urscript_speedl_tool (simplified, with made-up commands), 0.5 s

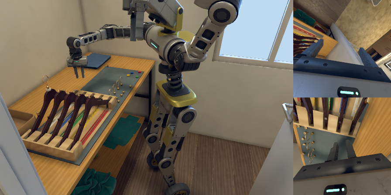R -408 603 1135, -1 100 0, -99 -1 -16, 24. L -34 208 664, -5 92 -39, 20 -37 -91, 110. Base. Camera 1166, 0 56 83, 100 0 0

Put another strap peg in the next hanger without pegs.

right: speedl(in_tool([-0.263, -0.087, 0.044, 0.01, 0.02, -0.03]), a=5)
right: rq_move(199)
left: speedl(in_tool([0.000, 0.000, 0.000, 0.00, 0.00, 0.00]), a=5)
left: rq_move(0)
set_base([0.000, 0.000, 0.000])
